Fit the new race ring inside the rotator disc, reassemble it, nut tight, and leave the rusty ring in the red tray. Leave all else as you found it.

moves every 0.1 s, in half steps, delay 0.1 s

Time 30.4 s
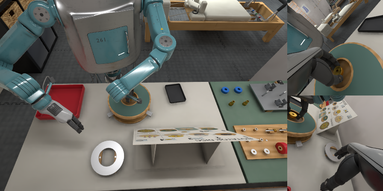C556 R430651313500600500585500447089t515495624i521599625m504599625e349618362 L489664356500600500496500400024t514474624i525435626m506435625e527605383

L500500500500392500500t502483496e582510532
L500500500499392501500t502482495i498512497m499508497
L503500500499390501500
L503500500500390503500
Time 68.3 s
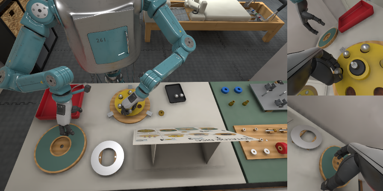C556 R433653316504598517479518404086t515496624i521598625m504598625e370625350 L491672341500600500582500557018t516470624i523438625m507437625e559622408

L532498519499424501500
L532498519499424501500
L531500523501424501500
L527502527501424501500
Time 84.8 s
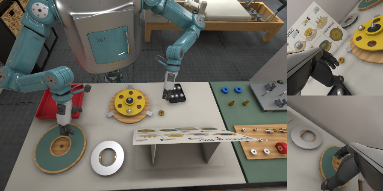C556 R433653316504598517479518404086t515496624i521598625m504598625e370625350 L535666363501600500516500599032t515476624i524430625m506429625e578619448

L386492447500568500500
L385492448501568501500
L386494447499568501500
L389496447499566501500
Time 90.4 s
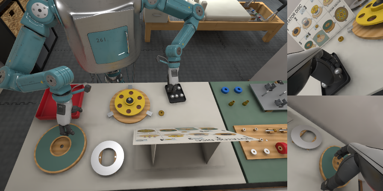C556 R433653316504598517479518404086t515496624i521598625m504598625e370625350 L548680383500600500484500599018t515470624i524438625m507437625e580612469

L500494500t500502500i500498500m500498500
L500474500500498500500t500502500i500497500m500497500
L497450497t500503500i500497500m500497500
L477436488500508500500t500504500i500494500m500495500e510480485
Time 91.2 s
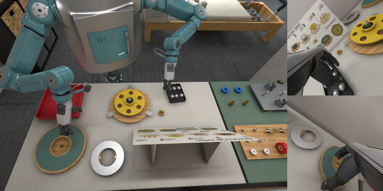C556 R433653316504598517479518404086t515496624i521598625m504598625e370625350 L536665378500600500503500600032t515476624i524430625m507430625e581611463

L387484448500554500500
L387484448500554500500
L387484448500554500500
L387484448500554500500
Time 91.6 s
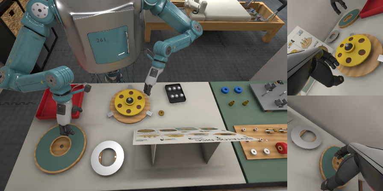C556 R433653316504598517479517404086t515496624i521598625m504598625e370625350 L516662368500600500537500593032t515477624i524429625m507430625e576623443

L392486449501552501500
L408498458500544503500
L430508468499534501500
L461508483499518501500e479498467
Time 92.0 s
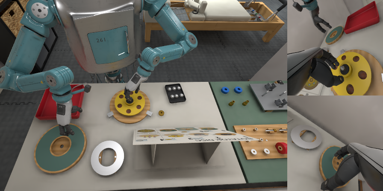C556 R433653316504598517479518404086t515496624i521598625m504598625e370625350 L492661357500600501570499571032t515477624i524429625m507430625e565627421

hold
L501500499500500500500
hold
hold
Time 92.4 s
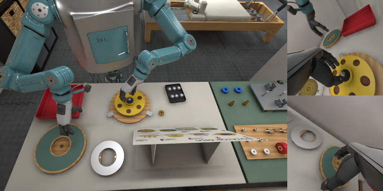C556 R433653316504598517479518404086t515496624i521598625m504598625e370625350 L489661356500600500574500568032t515477624i524429625m507430625e562626416

L501508501t500505500i500495500m500495500
L501516504t500511500i500489500m500489500
L501520504t500515500i500485500m500485500
L503520503
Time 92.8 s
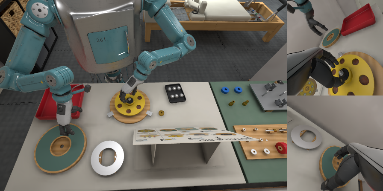C556 R433653316504598517479518404086t515496624i521598625m504598625e370625350 L489663356500600500574500568046t515483624i524422626m507423625e562627417

L501526501
L500530500
L500530500
L500528500
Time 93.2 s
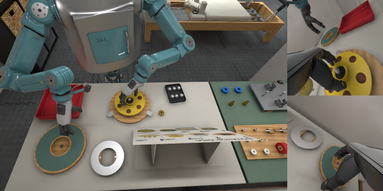C556 R433653316504598517479518404086t515496624i521598625m504598625e370625350 L489669356500600500574500568063t515492624i524414625m507414625e562629419

L500518500
hold
L500500500
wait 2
Lt500493500i500505500m500505500
hold
Li500505500m500505500
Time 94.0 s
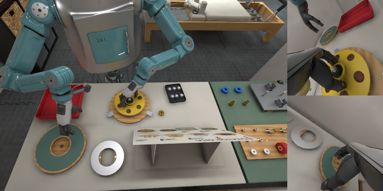C556 R433653316504598517479518404086t515496624i521598625m504598625e370625350 L489672357500600500574500568062t515491624i524414625m507415625e561630420

Lt500496500i500505500m500505500
Lt500496500i500505500m500505500
Li500505500m500501500
Lt500498500i500501500m500501500
Lt501492499i499504499m500504499
Lt501486498i499506499m499507498
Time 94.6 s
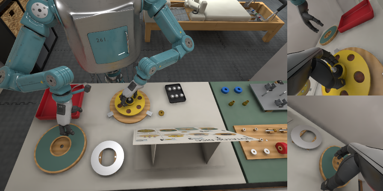C556 R433653316504598517479518404086t515496624i521598625m504598625e370625350 L489672357500600500574500568048t515484624i524421625m507421625e561630420

Lt501485498i499508499m499508498
L500492500t501484497i499509499m500509498
L500478500
L500458500
L500436500
L508428500
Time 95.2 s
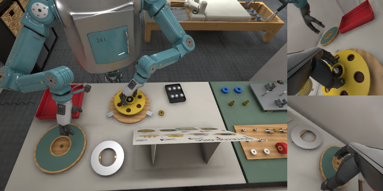C556 R433653316504598517479518404086t515496624i521598625m504598625e370625350 L489668357500600500574500568047t515483624i524422625m507421625e562629419

L524430499
L552450496500498500500
L583476497500496500500
L605498495500494500500
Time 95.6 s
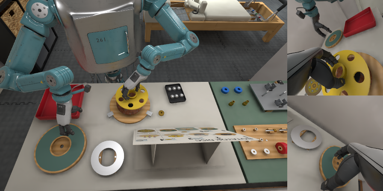C556 R433653316504598517479518404086t515496624i521598625m504598625e370625350 L495654356500600500573500568047t515483624i524422625m507421625e566622418

L610504493500494500500
L609504494500494500500
L609504494
L610504495501496499500
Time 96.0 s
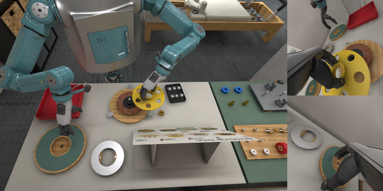C556 R433653316504598517479518404086t515496624i521598625m504598625e370625350 L517654355500600500570500571047t515483624i524422625m507421625e575618429

L612504494501494499500
L609504494499494499500
L609504494499494499500
L609504494501494499500
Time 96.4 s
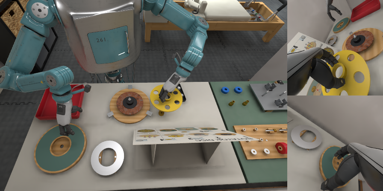C556 R433653316504598517479518404086t515496624i521598625m504598625e370625350 L540655354500600500568500573047t515483624i524422625m507421625e579613438

L609504494501494499500
L609504494500494500500
L610504495501494499500
L609502494500494497500
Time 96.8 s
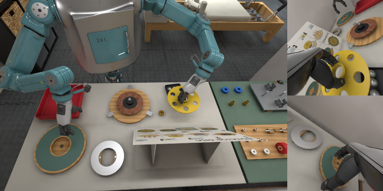C556 R433653316504598517479518404086t515496624i521598625m504598625e370625350 L562656353500600500565500576047t515483624i524422625m507421625e581611440

L609502494500494497500
L602514495
L591530495500496500500
L567552496
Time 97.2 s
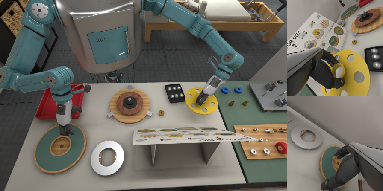C556 R433653316504598517479518404086t515496624i521598625m504598625e370625350 L585657352500600500562500578047t515483624i524422625m507421625e580610436

L537568498
L513578499
L503576500
L500564500
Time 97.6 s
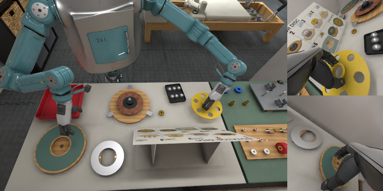C556 R433653316504598517479518404086t515496624i521598625m504598625e370625350 L594670351499600500561501579047t515483624i524422625m507422625e576614428

L500546500
L500526500
hold
L499504501501500499500
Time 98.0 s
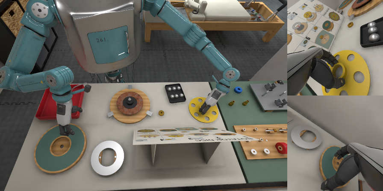C556 R433653316504598517479518404086t515496624i521598625m504598625e370625350 L594680351500600499561501579047t515483624i524422625m507422625e573617425

hold
hold
L500500500
hold
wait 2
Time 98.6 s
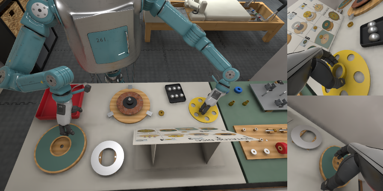C556 R433653316504598517479518404086t515496624i521598625m504598625e370625350 L594680351500600500561500579048t515484624i524422625m507422625e573617425

L500500500
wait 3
Lt500485498
Lt500493500i500504500m500504500
Lt500501500i500499500m500500501
Lm500499500
Lt500501500i500498500m500498500
Lt500501500i500498500m500498499
Lt500502500i500497500m500497500
hold
Lt500502500m500499500
L500492500
L500478500
L500456500
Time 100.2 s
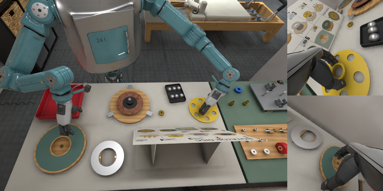C556 R433653316504598517479518404086t515496624i521598625m504598625e370625350 L594680351500600500561500579055t515488624i524418625m507418625e574617425

L500434500
L500426500
L500432500
L500456500
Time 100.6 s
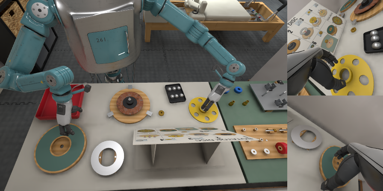C556 R433653316504598517479518404086t515496624i521598625m504598625e370625350 L594668351501600500561500579055t515488624i524418625m507418625e577613429

L500480500
hold
hold
hold
Lt500502500i499498500m500501500
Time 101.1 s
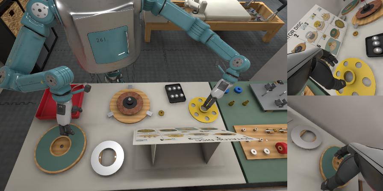C556 R433653316504598517479518404086t515496624i521598625m504598625e370625350 L594662351500600500561500579055t515488624i524418625m507418625e578611430

Lt500507501i497492501m499513495
Lt500515501i494484501m498532477
Lt501520499i494480499m499536458
Lt501517498i494485497m501524457
hold
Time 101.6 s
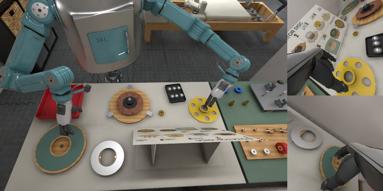C556 R433653316504598517479518404086t515496624i521598625m504598625e370625350 L594662351500600500561500579062t515502625i519401626m505448603e578611430

hold
Lm500500496
Rt500501500 Lt500498501i500501500
R510502504503502500500t500507500i500494500m500494500 L484500504496506499500t500490501i500506502
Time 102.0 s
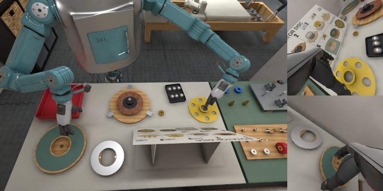C556 R433653316504598517479518404086t515496624i521598625m504598625e370625350 L594662351500600500561500579071t516512623i515394624m506456576e578611430

R524504513507506499500t500512500i500489500m500488500e520494486 L457498511493518496500t500484501i500511501
R539504520509508497500t500512500i500489500m500488500e529486478 L433498518490530490500t500487501i500515501
R546504524511510497500t500512500i500489500m500488500e536484473 L416498523489538489500i500512500
R552506527513512496500t500512500i500489500m500488500e541484474 L411500526486540489500i500511500
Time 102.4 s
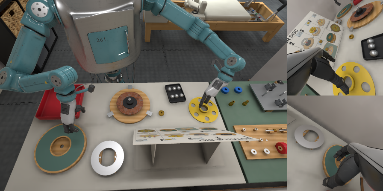C556 R438653318505598521476521405067t515506624i521588626m504588625e373624348 L587662353504600496570500572053t516499626i515406626m506456574e579613436

R553508526514512494500t500511500i500489500m500488500e541482474 L409500527485542493500t499499498i499512500
R553508526514512494500t500510500i500488500m500488500e540482475 L409500527483542494500t499494499i499511500
R552508527514512494500t500508500i500495500m500495500e540482478 L409500527483542494500t500491499i500505500
R553506529514512494500t500502500i500494500m500496500e541480479 L409498525483542494500t500491500i500503500
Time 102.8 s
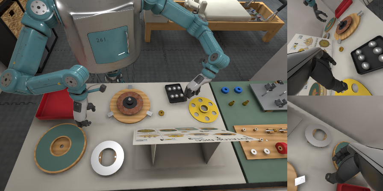C556 R449655324510595529469531410040t515519624i521575626m504574625e382621342 L568662358508598483588501548041t515494625i515420625m506456574e580615445

R553506529514512494500t500503500e540478481 L411498526482542496500t501500500i500503500
R552506527514512494500t501505499i500494499m500496499e538476482 L411500526483542497500t500496500i501509499m500500498
R553506526513512493500t502519495i500486496m500492498e537476483 L412500527482542498500i501500500m501500500
R553506526513512493500t500504499i500497499m500498499e537476486 L411502526483542500500i500498500m500500501
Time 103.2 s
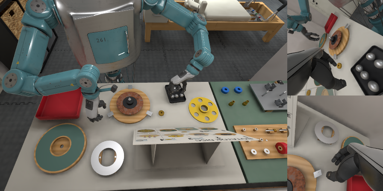C556 R460656330517591538462541417030t515524624i521569625m504569625e390616338 L549662363505595468598501520033t516488625i515425625m506456574e580616450

R552508527513514493500t499496501i500504501m500502501e537476486 L413502526482540501500
R549510527511512494500e534478489 L413500526482540504500t500499500e493512499
R545516526510510493500m500503501e533486493 L413500526482542504500
R537520520509508494500e524496499 L412500525483542505500
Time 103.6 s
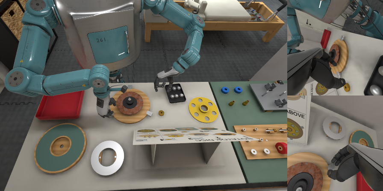C556 R470658336524587543457549424024t515528623i521566625m504568625e398612335 L533662367496590457600502494030t515485624i515423625m506456574e579619451

R525528514504506496500e517510503 L412502525484542507500
R517532511503504497500e511516506 L416502523484540507500
R508534509 L421508522484538507500
R504532504 L433520515487530507500
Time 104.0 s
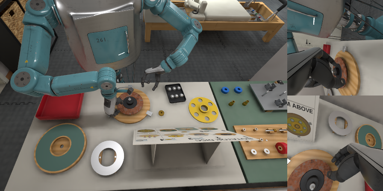C556 R477662340529584546455554429029t515525624i521569625m504569625e402613336 L514662372478584450593503464030t516484624i515423625m506456575e576624448

R503532503 L456538507493520507500
R503530503 L477546500497510503500
R503528503 L490548496
R501524504 L496544496
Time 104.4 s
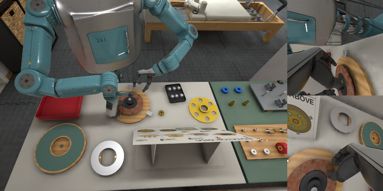C556 R478669341529584546455555429029t515525624i521569625m504569625e403616337 L502667375465579449585504447030t516484624i515423625m506456575e571630445

R500520503 L497540497
R500516500 L497534497
R500516500 L500528497
R500512500 L501518499
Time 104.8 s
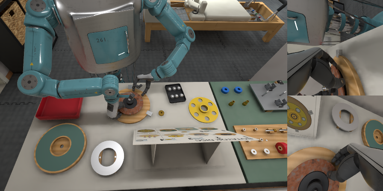C556 R479674341529584546455555429029t515525624i521569625m504569625e403618338 L500677374465579449584503446030t516484624i515423625m506456575e569633445

hold
L500502500
Lt501499500
hold
R500500500 L497502497
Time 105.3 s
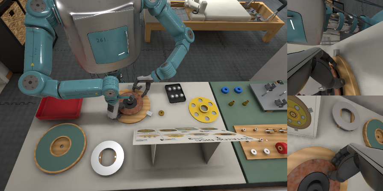C556 R479676341529584546455555429029t515525624i521569625m504569625e403619339 L501679374465579449584503446029t514484624i515423625m506456575e568634445

R504500507 L493500490
R508500514 L487500481
R513500519 L487500479
R513498519 L487498479
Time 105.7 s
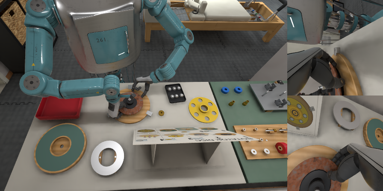C556 R480676343529584546455554429030t515525624i521570626m504569625e404619339 L499679372465579449584503446029t515484624i516423625m506456575e567635443

R510490513 L489492480
R504482507 L490484484
R503470503i500496499 L493470493
R503458503i500495499 L497456497
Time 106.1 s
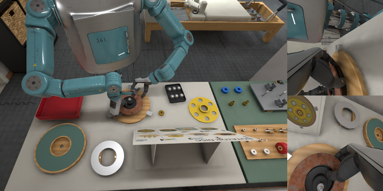C556 R481673345529584546455554429032t515525624i521573626m504570626e406619339 L498677369465579450584503446030t518484624i516422625m506456575e566635440

R503450503i500493499 L499448499t497499500i499501500
R501450501i500492499e503472489 L499446496t496499500
R501454501 L499450496
R501462504i500492499 L497460497t495498500i499501500
